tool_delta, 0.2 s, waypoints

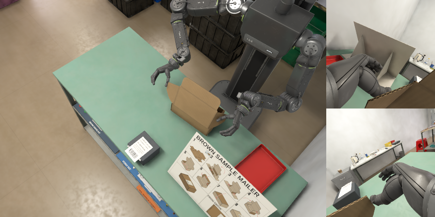R 30 1118 759, -15 41 -90, -99 -7 14, 51, tips 13 8 104, 18 72 105, 4 72 106, -11 72 102, -23 73 92. L 315 1116 522, -90 42 -16, -13 9 99, 52, tips 13 -7 104, 18 -72 106, 3 -72 105, -10 -72 102, -23 -74 91. Base. Camera 2084, 4 88 48, 100 -4 0

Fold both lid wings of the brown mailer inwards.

R513446519549500472504t500496500i500501501m500500500r500500500l500500500 L513534522465500520501t500500501i500500500m500500500r500500500l500500500 B500500500
